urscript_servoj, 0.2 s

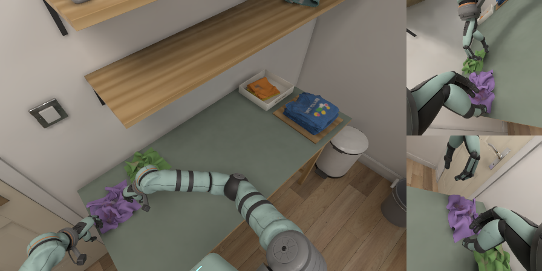R joints 63 28 -42 89 72 -85 40, 578 -19 887, 0 0 -100, 76 65 0, 23, tips 13 22 104, 18 58 105, 3 59 105. L joints 67 60 -55 101 93 -62 21, 554 143 906, 2 -2 -100, -66 75 -3, 27, tips 13 -19 105, 18 -59 106, 4 -59 105. Torso joints 216. Base. Camera 103 -44 1720, 52 -34 -78, -62 -78 -7
servoj([1.1018, 0.4967, -0.7259, 1.5462, 1.2642, -1.4792, 0.7030]) # right
rq_move(181) # right
set_thumb([0.013, 0.022, 0.104]) # right
set_index([0.018, 0.058, 0.105]) # right
set_middle([0.003, 0.059, 0.105]) # right
servoj([1.1607, 1.0386, -0.9624, 1.7555, 1.6277, -1.0840, 0.3693]) # left
rq_move(169) # left
set_thumb([0.013, -0.019, 0.105]) # left
set_index([0.018, -0.059, 0.106]) # left
set_middle([0.004, -0.059, 0.105]) # left
set_torso([0.216])
set_base([0.000, 0.000, 0.0000])

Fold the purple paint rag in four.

servoj([1.1057, 0.4493, -0.7369, 1.4280, 1.2355, -1.3954, 0.5877]) # right
rq_move(174) # right
set_thumb([0.013, 0.020, 0.105]) # right
set_index([0.018, 0.059, 0.105]) # right
servoj([1.1553, 0.9713, -0.9675, 1.6245, 1.7145, -1.0884, 0.1564]) # left
set_thumb([0.013, -0.020, 0.105]) # left
